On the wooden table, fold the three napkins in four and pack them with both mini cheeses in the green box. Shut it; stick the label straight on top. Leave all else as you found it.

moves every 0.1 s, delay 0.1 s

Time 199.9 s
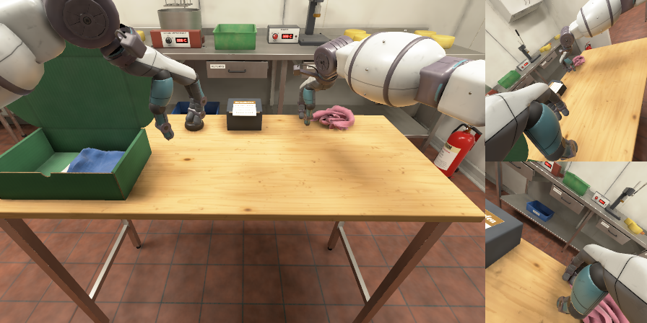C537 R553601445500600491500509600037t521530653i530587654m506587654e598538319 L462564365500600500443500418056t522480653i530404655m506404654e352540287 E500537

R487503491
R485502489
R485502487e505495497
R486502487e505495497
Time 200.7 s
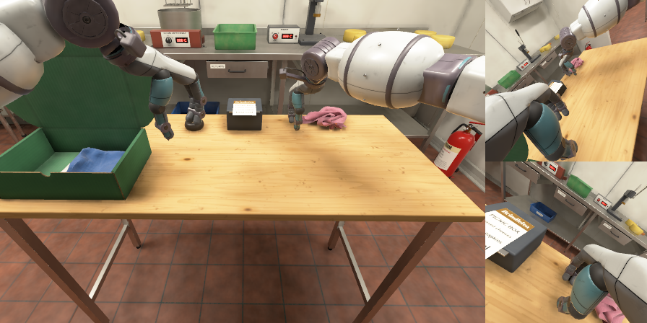C537 R541601435500600491500509600037t521529653i529587655m506587654e602535317 L462564365500600500443500418056t522480653i530404655m506404654e352540287 E500537

R487503486
R487503486
R487503486
R487503485
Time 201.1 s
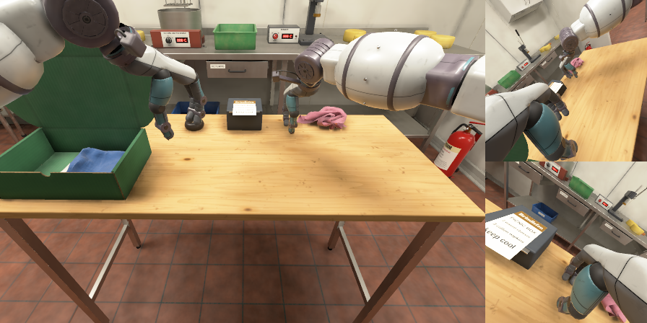C537 R535601429500600491500509600037t521529653i530587655m506587654e604534316 L462564365500600500443500418056t522480653i530404655m506404654e352540287 E500537

R488503485
R488503485e503497498
R489503486i500499499e502494498
R490503486e502498499
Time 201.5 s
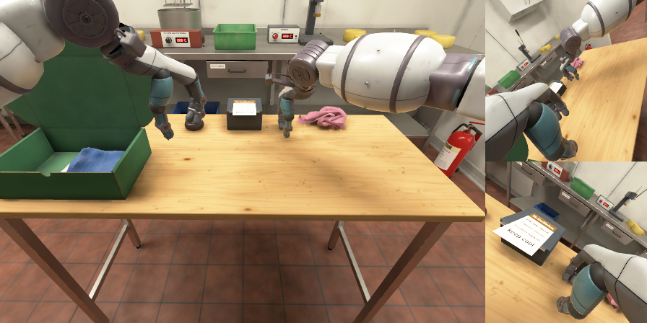C537 R531601423500600491500509600037t521529653i530587655m506587654e606533315 L462564365500600500443500418056t522480653i530404655m506404654e352540287 E500537

R491503487e502500499
R493502489e502500499
R494502491e501498499
R495502492
